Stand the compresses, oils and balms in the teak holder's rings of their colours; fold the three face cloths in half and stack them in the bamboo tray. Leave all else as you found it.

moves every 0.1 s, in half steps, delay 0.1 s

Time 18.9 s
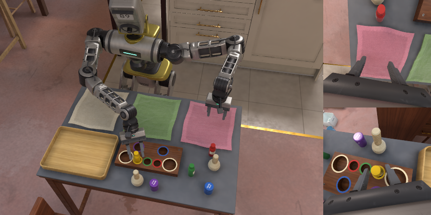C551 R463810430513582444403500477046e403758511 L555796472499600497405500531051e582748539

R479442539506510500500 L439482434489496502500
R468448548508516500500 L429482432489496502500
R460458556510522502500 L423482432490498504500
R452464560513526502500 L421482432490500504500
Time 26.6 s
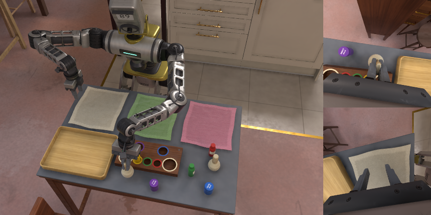C551 R383802518500600500522500598046e332752570 L449800411490594468405500530007e507769475

L468492548500504500500
L485498557500502500497
L502504564
L509510565
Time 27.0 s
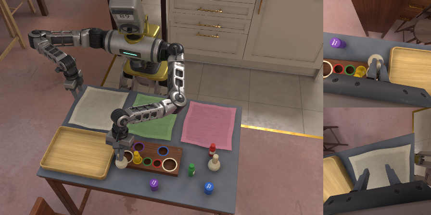C551 R383802518500600500522500598046e332752570 L446799422490594467405500531005e510772475

L510516558
L510522543
L507526526500500500506
L505522514
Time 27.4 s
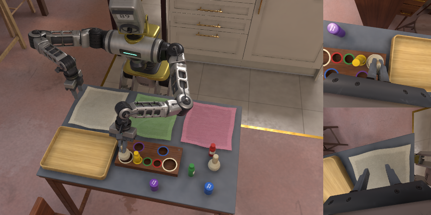C551 R383802518500600500522500598046e332752570 L448804432489594467405500531006e516777476

L503514506
L501506501
Le506494500
hold
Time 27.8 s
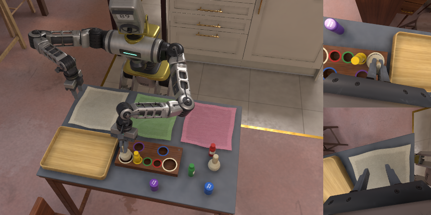C551 R383802518500600500522500598046e332751570 L448806433489594467405500531006e518777476

hold
hold
hold
hold
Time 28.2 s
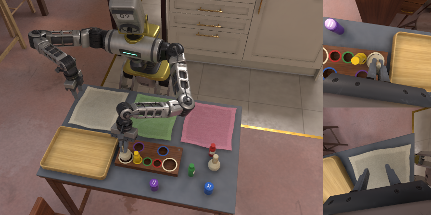C551 R383802518500600500522500598046e332751570 L448805433489594467405500532006e518777476

L500500500500500500508
L500502500
L500506500
L500508500
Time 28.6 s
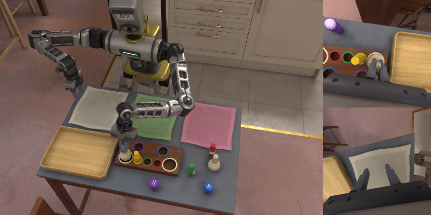C551 R383802518500600500522500598046e332751570 L448806433489594467405500532007e518777477

L500510500
L500510500
L500510500
L500508500
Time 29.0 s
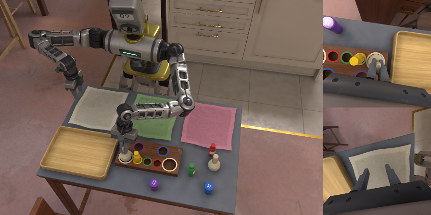C551 R383802518500600500522500598046e332751570 L448808433489594467405500532007e518778477

L500508500
L499510501
L499510501
L500510500
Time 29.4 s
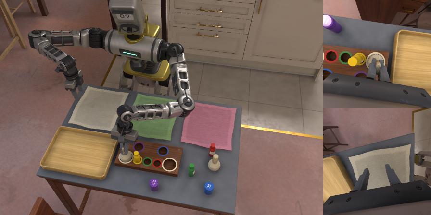C551 R383802518500600500522500598046e332751570 L448810433489594467405500531007e518779477

L500510500503502500500
hold
L500502500500500500500
hold
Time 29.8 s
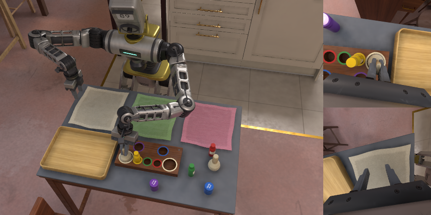C551 R383802518500600500522500598046e332751570 L448812433489594468405500532007e518780477

hold
L501500501500500500535
hold
L500502500
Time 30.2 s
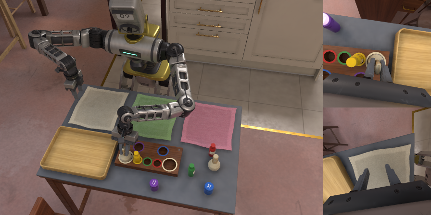C551 R383802518500600500522500598046e332751570 L448812433489594468405500532042e518780477

hold
hold
hold
L500488503
L500476503
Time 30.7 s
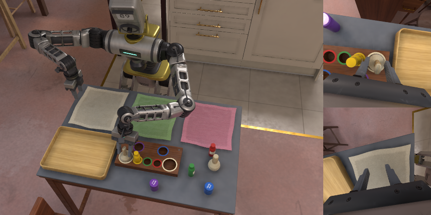C551 R383802518500600500522500598046e332751570 L448812433489594468405500532042e518780477

L501460504
L504448504
L508440500
L517444492500498500500
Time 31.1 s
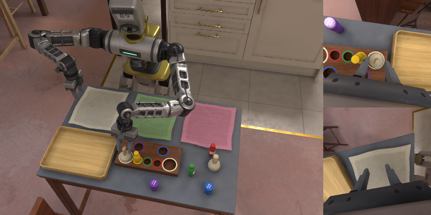C551 R383802518500600500522500598046e332751570 L449801434489594468405500532042e518775476

L532458476500496500500
L545474464500494500500
L556488454500494500500
L560494447500494500500
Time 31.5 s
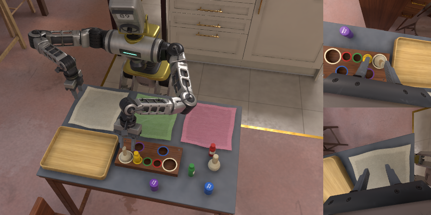C551 R383802518500600500522500598046e332751570 L457794428490594467404500529042e522772476

L562500446500494500500
L559504446500494500500e521488502
L556512446500494500500
L553520445500494500500
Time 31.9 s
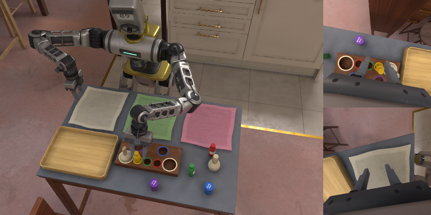C551 R383802518500600500522500598046e332751570 L470795416491594467403500525042e526770477

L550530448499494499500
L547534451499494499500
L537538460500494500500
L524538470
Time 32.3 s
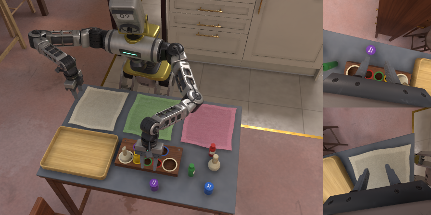C551 R383802518500600500522500598046e332751570 L480801406493594467402500520042e527771477

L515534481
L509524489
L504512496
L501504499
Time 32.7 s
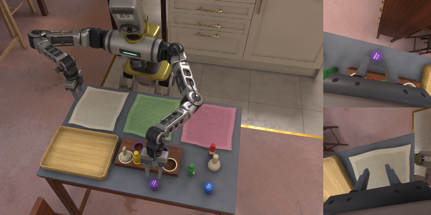C551 R383802518500600500522500598046e332751570 L483807402493594467402500520042e527773477

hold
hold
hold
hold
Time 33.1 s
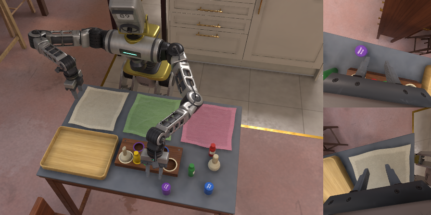C551 R383802518500600500522500598046e332751570 L483808402493594467402500520042e527773477

L507500496500498500518
L517502492
L532504487499494501500
L540506485497492500500
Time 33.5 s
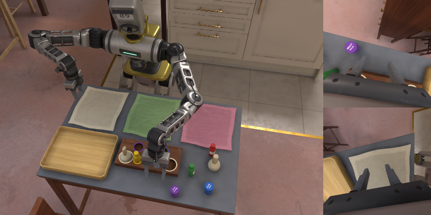C551 R383802518500600500522500598046e332751570 L487808400494594467402500517060e528774478

L543510482499492499500
L540514482500492500500
L529524481500494500500
L519536482
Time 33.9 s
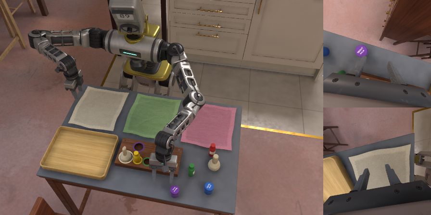C551 R383802518500600500522500598046e332751570 L495811397496594466401500512060e529774478

L508542485
L502544487
L498548489
L499554493
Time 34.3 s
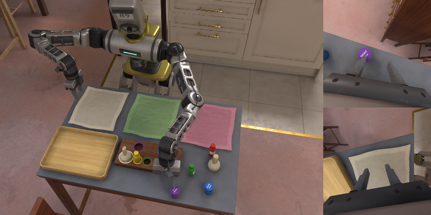C551 R383801519500600499522501598046e332751570 L496815394497593464401501511060e527775478

L499556493
hold
hold
L499542496505502509500
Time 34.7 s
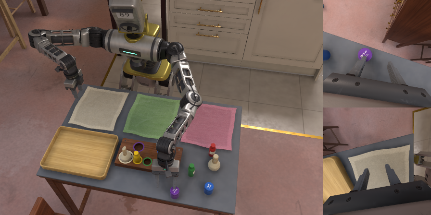C551 R382802519500600499522501598046e332751570 L496815394500593463401504510060e526775478

L499530496
L499516499
L499504499
L497494500e508492500
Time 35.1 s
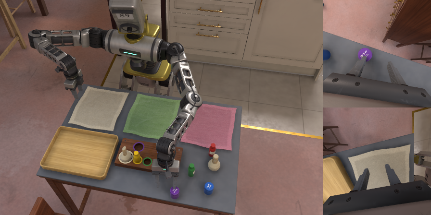C551 R383802519500600500522500598046e332751570 L496815394499594465401503511060e526775478

L497484500e508488500
L499480501
L500486503
L500492500
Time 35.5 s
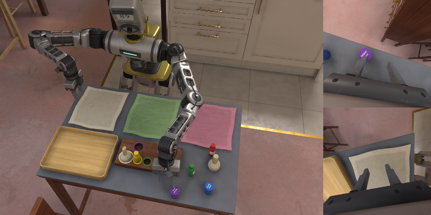C551 R383801518500600500522500598046e332752570 L496812394497594466401500511060e528773478

hold
hold
hold
L507502499500498500506
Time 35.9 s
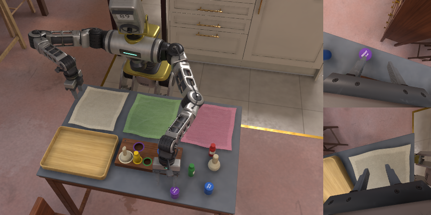C551 R383801518500600500522500598046e332752570 L496811394496594466401500511060e528773478

L517502495
L533502491500494500500
L540500490500494500500
L536500491500494500500
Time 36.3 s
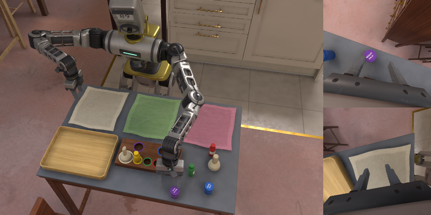C551 R383802518500600500522500598046e332752570 L502812393497594466400500508066e529772478

L524500494
L513500496500498500500
L504500499
hold
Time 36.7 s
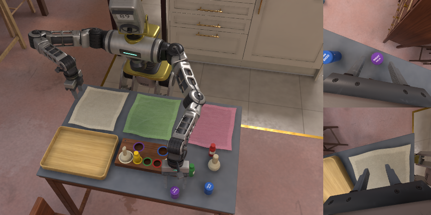C551 R383802518500600500522500598046e332752570 L506812392498594466400500506066e530772478

hold
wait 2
L499506499
L500510497
L500512497
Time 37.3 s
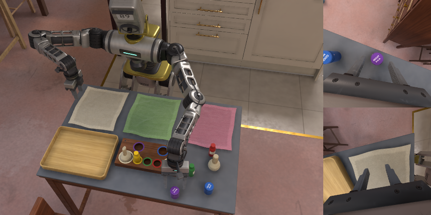C551 R383802518500600500522500598046e332752570 L505813391498594466400500506066e529772478

L500512497
L499512496
L500510494
L500510497
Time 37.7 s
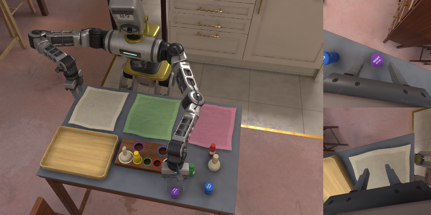C551 R383802518500600500522500598046e332752570 L505815390498594466400500506066e528773478

L500510497
L500512497
L500512497
L500512497
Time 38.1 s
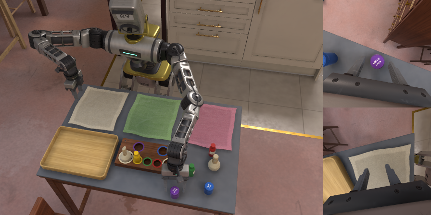C551 R383802518500600500522500598046e332752570 L505817390498594466400500506066e527774478

L499510496
L500512497
L500510497501500499500
L500512497
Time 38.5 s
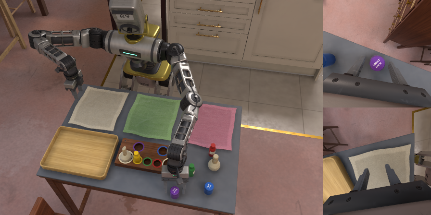C551 R383802518500600500522500598046e332752570 L505820389498594466400500506066e525774477

L499510496
L502510496
L500506497
hold
